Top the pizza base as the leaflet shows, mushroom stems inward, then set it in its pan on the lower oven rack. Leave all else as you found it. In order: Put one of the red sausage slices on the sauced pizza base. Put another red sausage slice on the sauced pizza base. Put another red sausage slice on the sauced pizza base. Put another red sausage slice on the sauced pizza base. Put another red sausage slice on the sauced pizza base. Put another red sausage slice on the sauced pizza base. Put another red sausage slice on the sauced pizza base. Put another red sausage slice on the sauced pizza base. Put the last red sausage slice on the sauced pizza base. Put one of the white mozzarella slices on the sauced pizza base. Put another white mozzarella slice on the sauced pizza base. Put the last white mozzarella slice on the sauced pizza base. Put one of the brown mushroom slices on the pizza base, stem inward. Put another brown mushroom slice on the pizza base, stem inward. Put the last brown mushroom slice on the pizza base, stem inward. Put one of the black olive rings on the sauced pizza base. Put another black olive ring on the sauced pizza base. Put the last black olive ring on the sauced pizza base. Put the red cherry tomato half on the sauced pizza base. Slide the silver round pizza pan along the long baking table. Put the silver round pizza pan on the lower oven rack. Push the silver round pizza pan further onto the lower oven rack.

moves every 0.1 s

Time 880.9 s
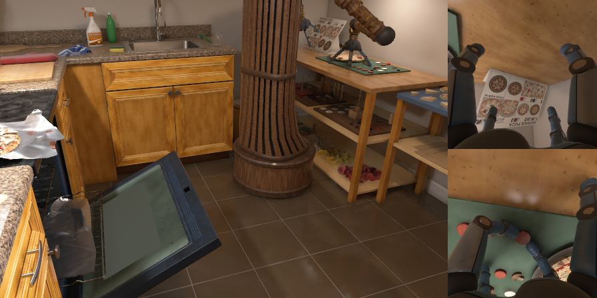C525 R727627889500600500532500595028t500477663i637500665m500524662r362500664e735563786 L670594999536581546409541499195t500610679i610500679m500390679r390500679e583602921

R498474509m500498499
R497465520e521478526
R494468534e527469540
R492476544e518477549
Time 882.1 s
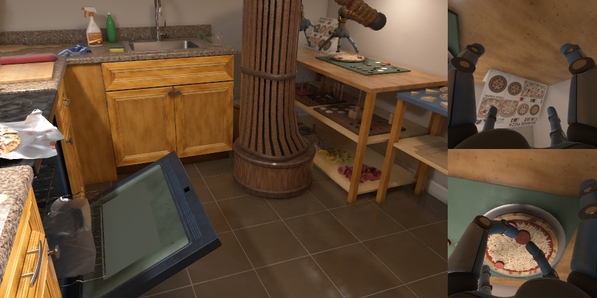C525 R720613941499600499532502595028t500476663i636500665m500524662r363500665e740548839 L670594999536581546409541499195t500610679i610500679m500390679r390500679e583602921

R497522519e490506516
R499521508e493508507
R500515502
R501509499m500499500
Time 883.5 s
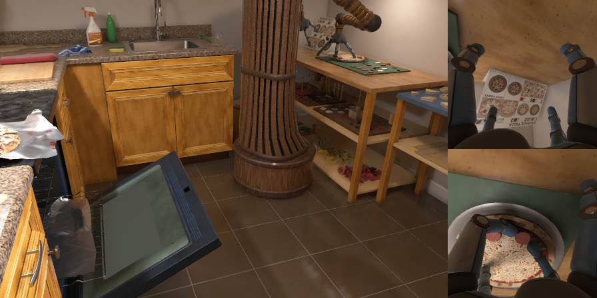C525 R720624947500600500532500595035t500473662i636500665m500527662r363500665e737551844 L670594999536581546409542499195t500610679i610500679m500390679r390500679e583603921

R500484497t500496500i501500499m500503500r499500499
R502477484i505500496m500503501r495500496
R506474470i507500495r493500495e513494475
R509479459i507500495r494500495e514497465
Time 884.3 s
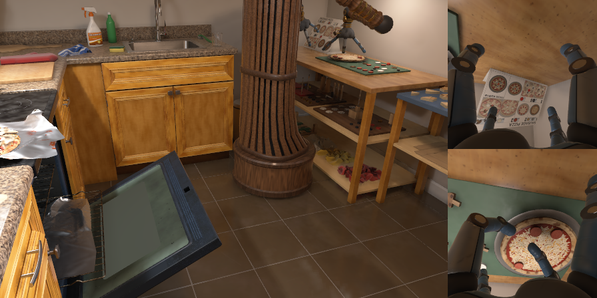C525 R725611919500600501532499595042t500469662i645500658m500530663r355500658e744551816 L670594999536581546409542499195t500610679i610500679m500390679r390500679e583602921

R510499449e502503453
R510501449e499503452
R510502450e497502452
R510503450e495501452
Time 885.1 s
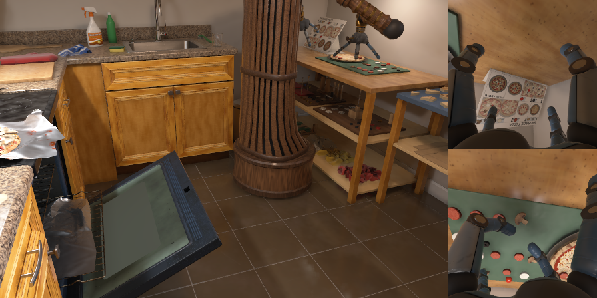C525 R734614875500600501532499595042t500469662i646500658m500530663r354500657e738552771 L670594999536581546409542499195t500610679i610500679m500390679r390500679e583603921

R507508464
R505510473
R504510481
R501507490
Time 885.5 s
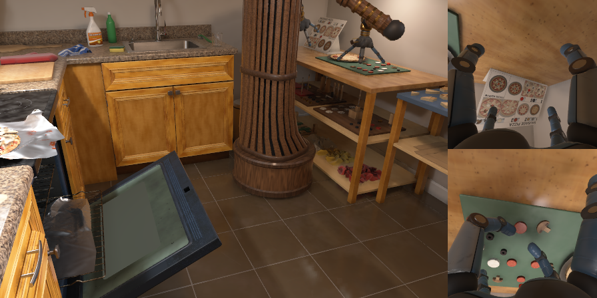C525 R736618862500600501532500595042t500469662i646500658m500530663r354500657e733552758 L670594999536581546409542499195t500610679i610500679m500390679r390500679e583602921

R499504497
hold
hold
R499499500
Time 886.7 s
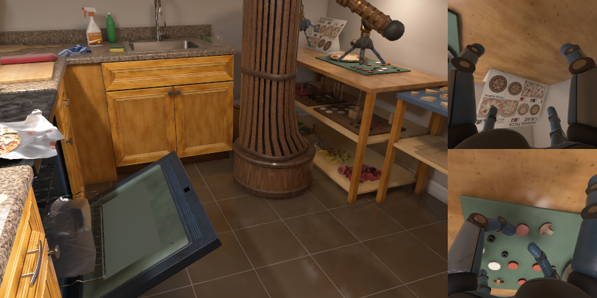C525 R736620862500600500532500595042t500469662i646500658m500530663r354500657e732552758 L670594999536581546409541499195t500610679i610500679m500390679r390500679e583602921

R499507500
R498515501
R498516501
R499513501t500503500m500497500
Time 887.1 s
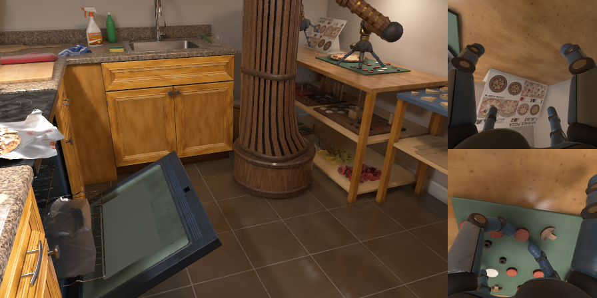C525 R736626862499600500532500595041t500469662i646500658m500530663r354500657e731554758 L670594999536581546409541499195t500610679i610500679m500390679r390500679e583602921

R499509500t500505500m500495500
R498505500m500495500
Rt500504500m500495500
Rt500504501m500495500
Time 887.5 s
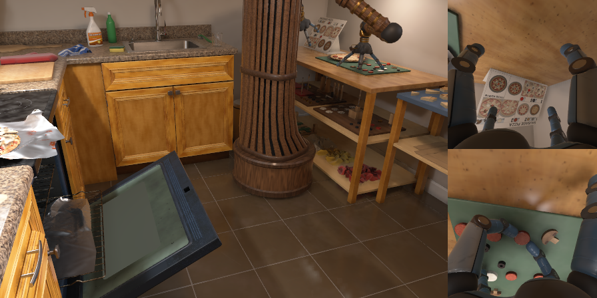C525 R736628862499600500532500595030t500475663i646500658m500524663r354500657e730555758 L670594999536581546409541499195t500610679i610500679m500390679r390500679e583602921

R499499500t500501501m500495500
Rt500500499i498500502m500498498r502500502
Ri495500504r505500504
Ri494500505r506500505
Rt500502499m500498499r505500504
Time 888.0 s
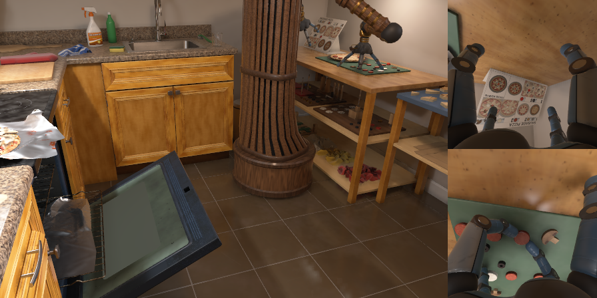C525 R736628862499600500532500595030t500474663i641500661m500524662r358500661e730555758 L670594999536581546409541499195t500610679i610500679m500390679r390500679e583602921

Ri496500503r504500503
R499498500
R499492500
R499485502r502500501
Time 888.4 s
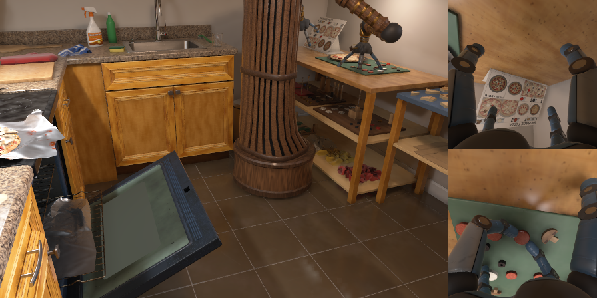C525 R736627862500600500532500595028t500475662i638500664m500523663r362500664e731555758 L670594999536581546409541499195t500610679i610500679m500390679r390500679e583602921

R497475513500502500500i499500501
R496469527500504500500r501500501e517495529
R494473540500506500500e520498544
R493480548500507500500
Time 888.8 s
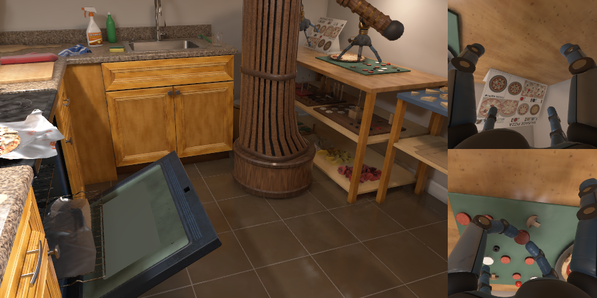C525 R735615873499600500537500593028t500475662i637500665m500523663r363500665e737553769 L670594999536581546409541499195t500610679i610500679m500390679r390500679e583602921

R492485552500506500500
R492488552500506499500e519490556
R492491552500506499500e520480555
R492493552501506499500e513485555
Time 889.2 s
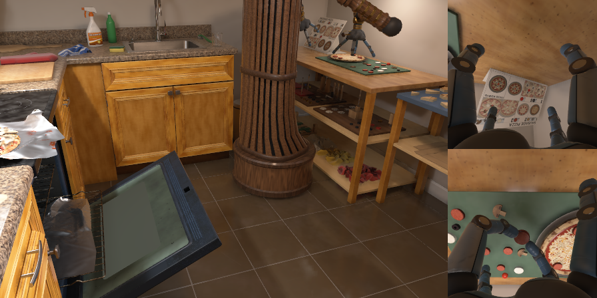C525 R733610896500600499546501589028t500475662i637500665m500523663r363500665e745550794 L670594999536581546409541499195t500610679i610500679m500390679r390500679e583602921

R492495553501506500500
R493497553501506500500
R493499553501506499500
R492501552501506499500e494495551
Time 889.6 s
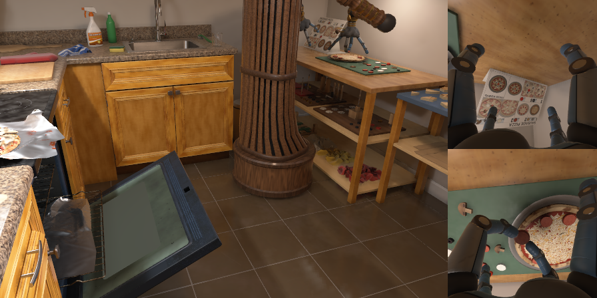C525 R730609920499600499555501584028t500475662i637500665m500523663r363500665e746548818 L670594999536581546409541499195t500610679i610500679m500390679r390500679e583602921

R492502552502506499500e492494550
R493504552502506499500e489495549
R494508552501506500500e486495549
R494510550501506499500e483495548
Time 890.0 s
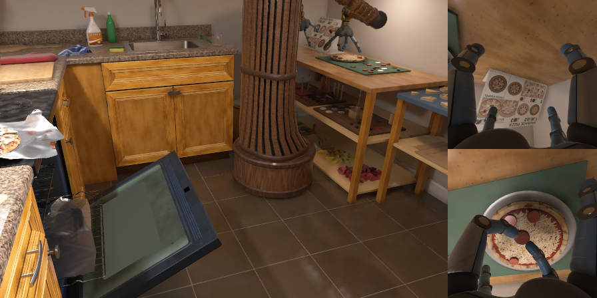C525 R727611944499600498562502578028t500475662i637500665m500523663r363500665e741545841 L670594999536581546409541499195t500610679i610500679m500390679r390500679e583602921

R494514544502506499500e482497541
R495517536502505499500
R498518524502504499500
R500519513e487511511
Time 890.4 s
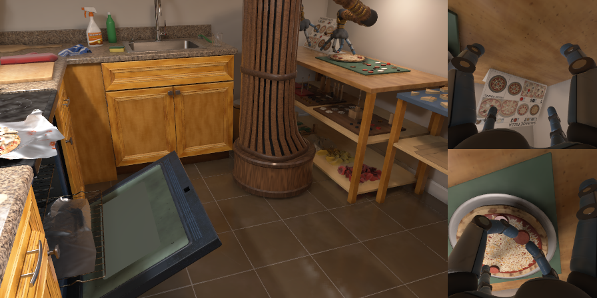C525 R725618960499600498569502573028t500475662i637500665m500523663r363500665e734544857 L670594999536581546409541499195t500610679i610500679m500390679r390500679e583602921

R501515504502501499500e491512504
R501509499
R502504498t500501500m500499500
R500503498t500499500m500501500
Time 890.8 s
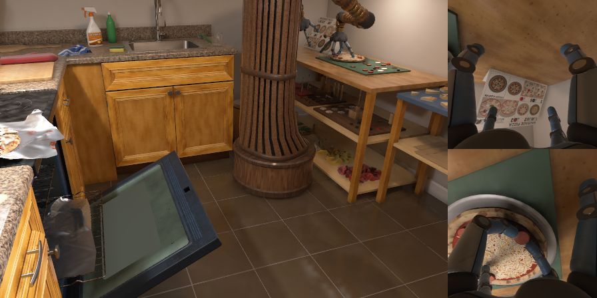C525 R725623962500600500569500572028t500475662i637500665m500523663r363500665e732548857 L670594999536581546409542499195t500610679i610500679m500390679r390500679e583603921

Rt500498500m500502500
R500500499t500497500m500502500
Rt500497500m500503500
Rt500499500m500502500
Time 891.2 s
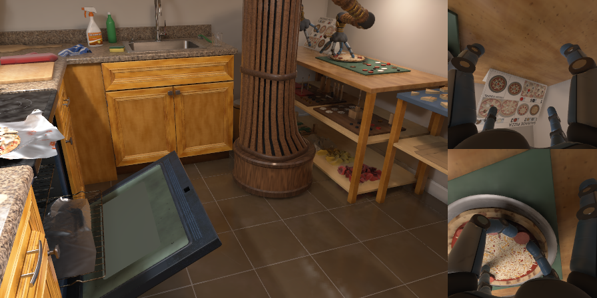C525 R725624962500600500569500572034t500472662i637500665m500525663r363500665e731548857 L670594999536581546409542499195t500610679i610500679m500390679r390500679e583603921

hold
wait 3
R500499498
hold
hold
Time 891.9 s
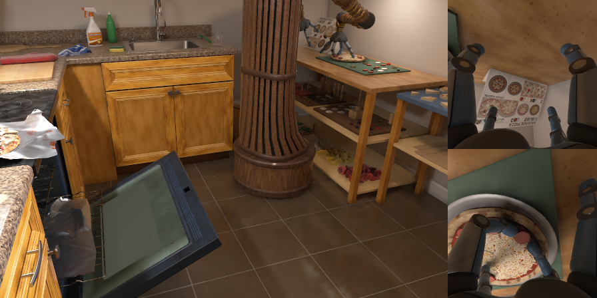C525 R726624961500600500569500572035t500472662i637500665m500527663r363500665e732548857 L670594999536581546409542499195t500610679i610500679m500390679r390500679e583603921

hold
R500492499
R501483496t500498500m500502500
R503476482t500497500i504500497m500504500r496500497
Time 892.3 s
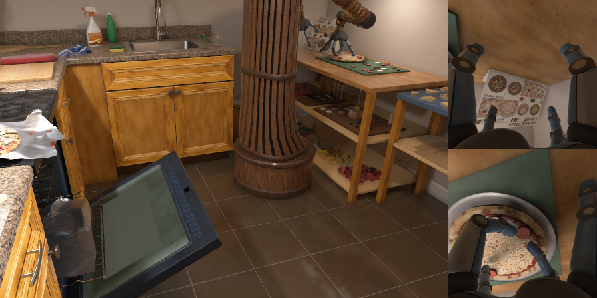C525 R726619960500600500569500572037t500471662i637500665m500528663r363500665e733547856 L670594999536581546409542499195t500610679i610500679m500390679r390500679e583603921

R504476467i507500495r493500495
R506481455i507500494r493500494e518503461
R507488449i504500496r495500496e516506457
R507493447i504500497r497500497e512509455
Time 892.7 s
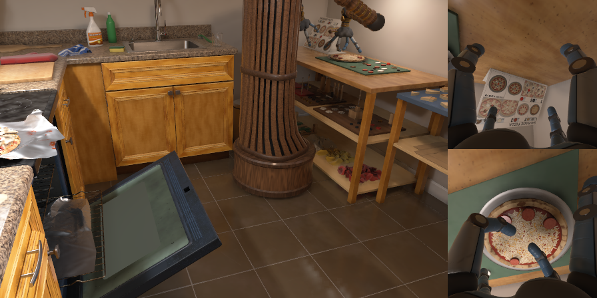C525 R729612940501600501569499572041t500470662i641500662m500530663r355500659e740549839 L670594999536581546409542499195t500610679i610500679m500390679r390500679e583602921

R507496447i503500497e509510455
R507497447i505500496e507509454
R507499447r496500496e504508454
R507500447r495500496e502507454
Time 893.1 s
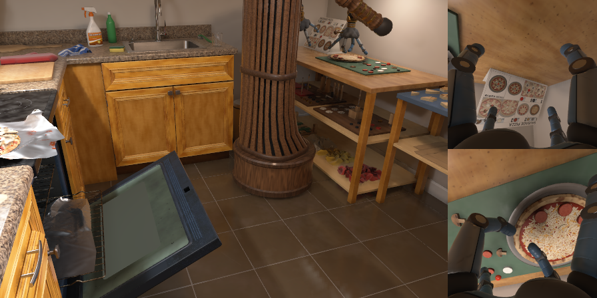C525 R732610917500600502569499572042t500469662i646500658m500530663r358500661e743554817 L670594999536581546409542499195t500610679i610500679m500390679r390500679e583602921

R507500447e506496453
R507501447e509487451
R507501447r499500499e503490451
R507502447e496498451
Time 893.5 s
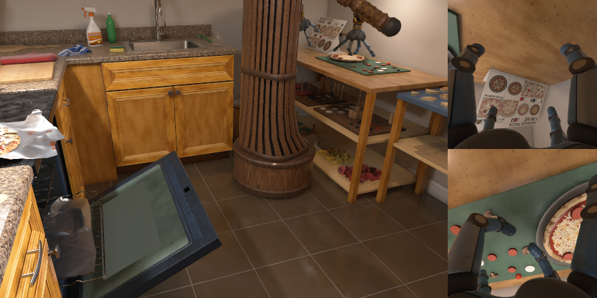C525 R735611894500600501569499572042t500469662i646500657m500530663r354500657e744551793 L670594999536581546409542499195t500610679i610500679m500390679r390500679e583602921

R507503447e492500451
R507504448e489499451
R507504448e486497451
R507505448e484496451
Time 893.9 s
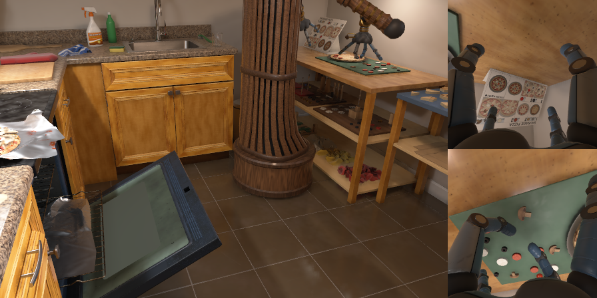C525 R738613871500600501569499572042t500469662i646500657m500530663r354500657e738551769 L670594999536581546409542499195t500610679i610500679m500390679r390500679e583602921

R506506449e482495453
R505507454e482495458
R505508460
R504509470
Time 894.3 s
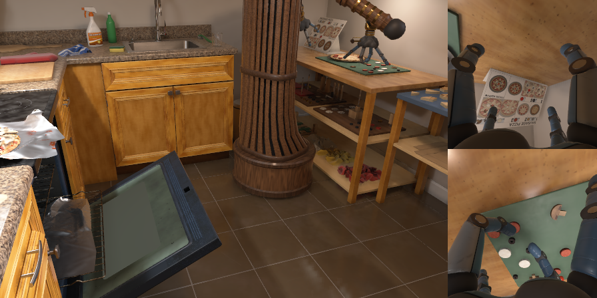C525 R740617852500600501569499572042t500469662i646500657m500530663r354500657e729549749 L670594999536581546409542499195t500610679i610500679m500390679r390500679e583602921

R502509480
R500507490
R499504497
hold
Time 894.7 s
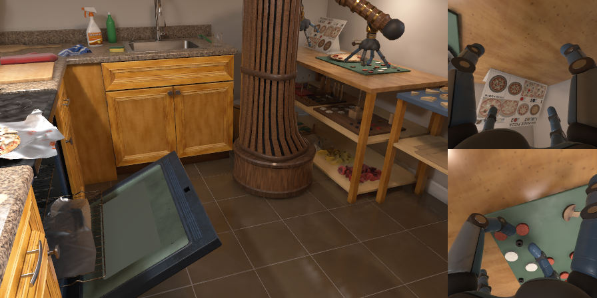C525 R741620848500600500569500572042t500469662i646500657m500530663r354500657e726549745 L670594999536581546409541499195t500610679i610500679m500390679r390500679e583602921

hold
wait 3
R498499501
hold
hold
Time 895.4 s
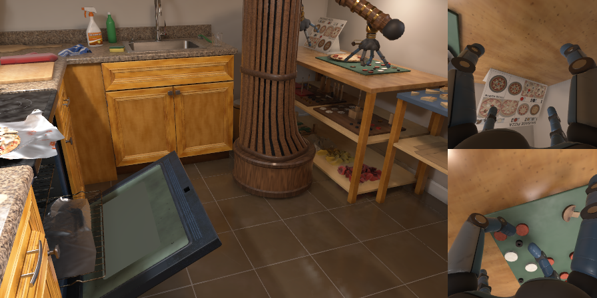C525 R741620848500600500569500572042t500469662i646500657m500530663r354500657e726549745 L670594999536581546409541499195t500610679i610500679m500390679r390500679e583602921

hold
R499507500
R499515500
R498516500
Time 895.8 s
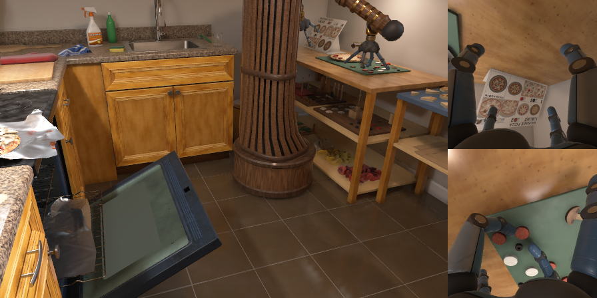C525 R741624848500600500569500572042t500469662i646500657m500530663r354500657e725551745 L670594999536581546409541499195t500610679i610500679m500390679r390500679e583602921

R499513500t500502501m500497500
R499509500t500505501m500495500
R498505500m500495500
Rt500505500m500495500
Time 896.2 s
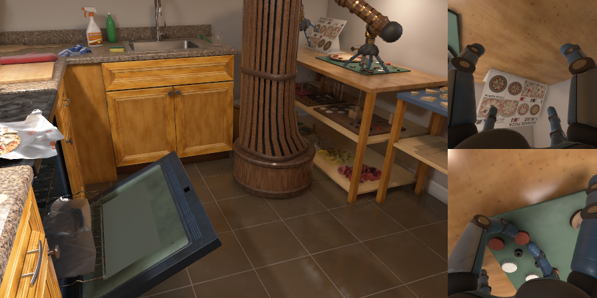C525 R740628848500600500569500572032t500474663i646500657m500526663r354500657e724553745 L670594999536581546409541499195t500610679i610500679m500390679r390500679e583602921

Rt500505500m500495500
Rt500502500m500495500
Rt500501498i498500502m500498498r502500502
Ri495500504r504500503
hold
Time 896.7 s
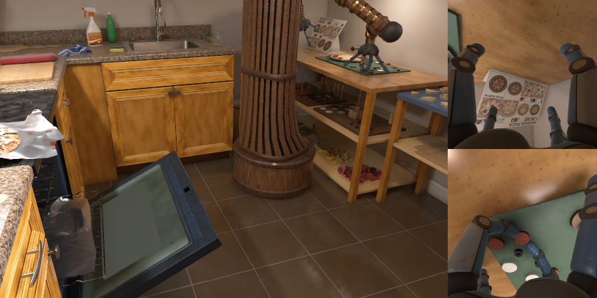C525 R740628848500600500569500572029t500476663i644500659m500524663r356500659e724553745 L670594999536581546409541499195t500610679i610500679m500390679r390500679e583602921

Ri496500503r504500503
R499499500t500501500i496500503r505500504
R499498500
R499492500
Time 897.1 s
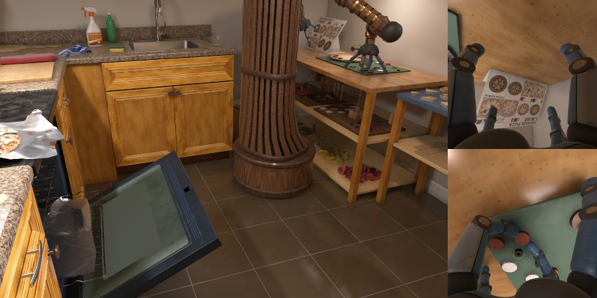C525 R740627848500600500569500572029t500475663i638500664m500524663r362500664e724553745 L670594999536581546409541499195t500610679i610500679m500390679r390500679e583602921

R499485502
R500475511500502500500i498500501r501500501
R502468522500504500500e520494522
R503471534499506500500e525496535
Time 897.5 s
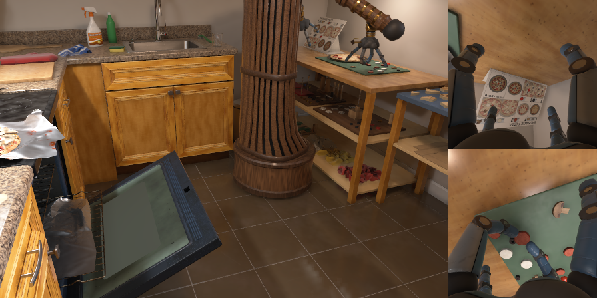C525 R742616855500600500572500569029t500475663i636500665m500524663r363500665e729550750 L670594999536581546409541499195t500610679i610500679m500390679r390500679e583602921

R504478543499507500500e525501545
R505485548500507500500e522503549
R505489549501507500500e519503549
R505491548500507499500e517501549
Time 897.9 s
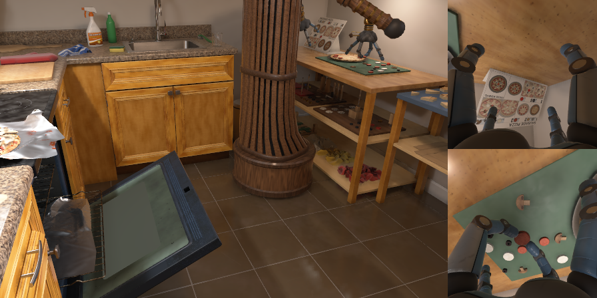C525 R745610876499600500580501560029t500475663i636500665m500524663r363500665e739551770 L670594999536581546409541499195t500610679i610500679m500390679r390500679e583602921

R505494548500507499500e515500550
R505496549501507499500e512499549
R505498549501507499500e509499549
R506501549501507499500e506498548
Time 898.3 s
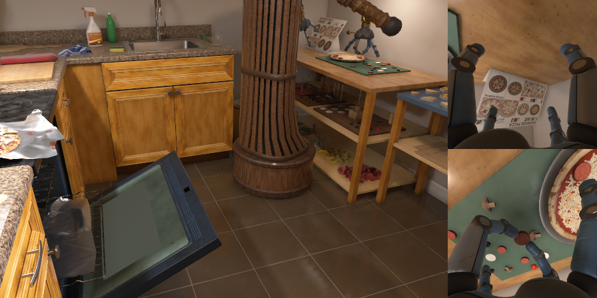C525 R748609898499600499586501551029t500475663i636500665m500524663r363500665e745550792 L670594999536581546409541499195t500610679i610500679m500390679r390500679e583602921

R506504549501507499500e503498548
R506507548501507499500e501498547
R505511546501507499500e498499544
R505515539501507499500e496501538
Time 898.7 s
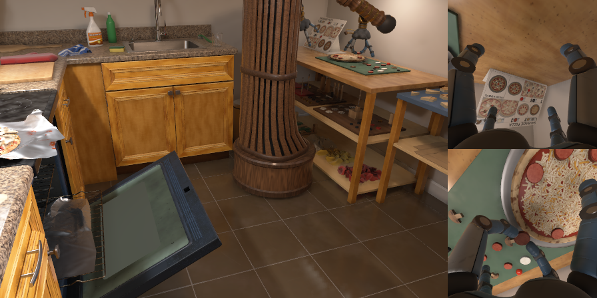C525 R751613919499600499591502541029t500475663i636500665m500524663r363500665e746549813 L670594999536581546409541499195t500610679i610500679m500390679r390500679e583602921

R504518531502506499500e494503529
R502519519502504498500
R502518509501502498500
R501514503
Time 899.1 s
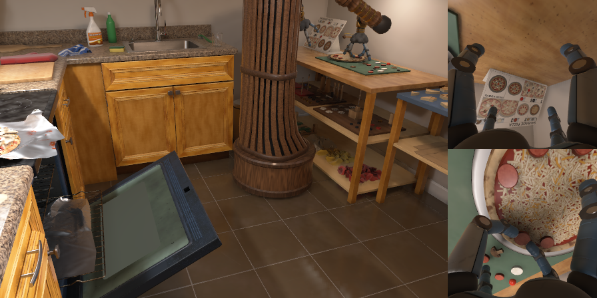C525 R752621927499600499593501536029t500475663i636500665m500524663r363500665e743551823 L670594999536581546409541499195t500610679i610500679m500390679r390500679e583602921

R500509500m500499500
R500504499t500501500
R500502499t500499500m500501500
Rt500498500
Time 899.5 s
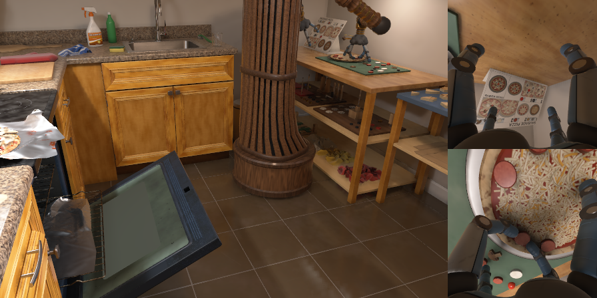C525 R752624927500600500593500536031t500475663i636500665m500525663r363500665e742552823 L670594999536581546409542499195t500610679i610500679m500390679r390500679e583602921

Rt500497500m500502500
R499499499t500497500m500503500
Ri503500498r497500498
Ri506500496r494500495
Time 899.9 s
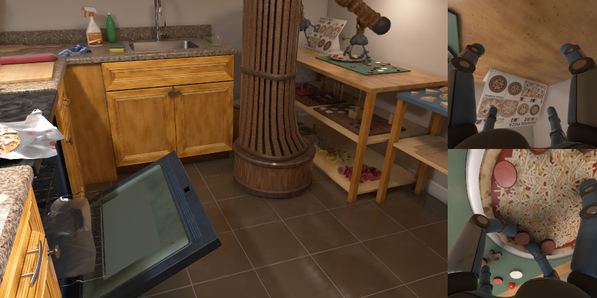C525 R752624927500600500593500536037t500472663i638500664m500528663r361500664e742553823 L670594999536581546409542499195t500610679i610500679m500390679r390500679e583602921

Ri507500495r494500495
R499498499i506500495r496500496
R499491500
R501483499500498500500t500498500m500503500r495500496
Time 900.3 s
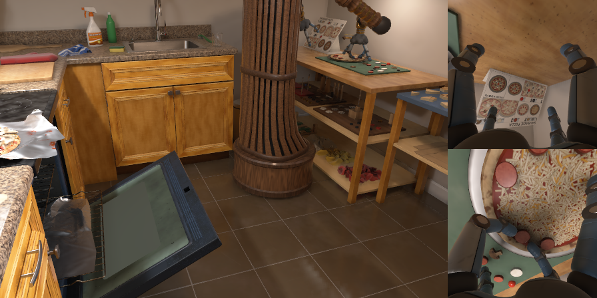C525 R752621927500600500593500537037t500471663i645500658m500528663r360500663e743552823 L670594999536581546409541499195t500610679i610500679m500390679r390500679e583602921

R507476492500488500500i502500499r497500497e510485495
R514473484500478500500m500502500r497500497e515478487
R521478477500472501500r495500496
R525487473500469501500r495500496
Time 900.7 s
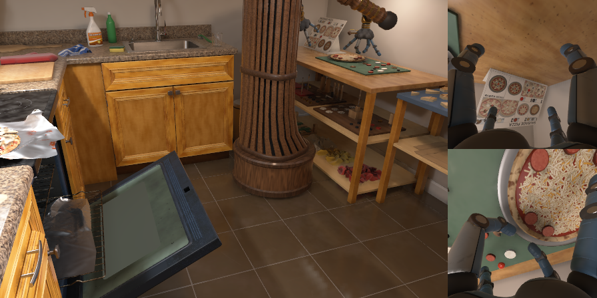C525 R760612919500600500575500567041t500470663i646500657m500531663r359500662e748545816 L670594999536581546409542499195t500610679i610500679m500390679r390500679e583602921

R528493471500469500500
R528496471500469500500r496500496e509484477
R528500471499468500500r498500498e508484478
R529502470500468500500e506487479
